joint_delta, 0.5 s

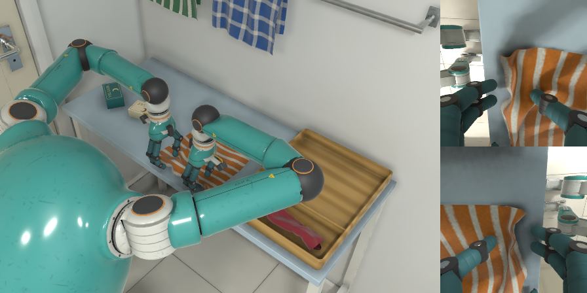R joints 115 62 -74 126 -86 81 91, 406 -75 28, -1 11 -99, -100 0 1, 44, tips 0 -31 145, 12 30 147, -12 30 147. L joints 113 58 -71 125 -88 84 92, 405 57 28, -1 -11 -99, 100 -1 -1, 44, tips 0 31 146, 12 -30 147, -12 -30 147. Torso joints 309. Base. Camera -224 -683 966, 56 47 -68, 65 -76 1

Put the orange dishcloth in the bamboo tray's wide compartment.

R533496514480542542497500t500500500i500500500m500500500 L534497513482539539495501t500501500i500500500m500500500
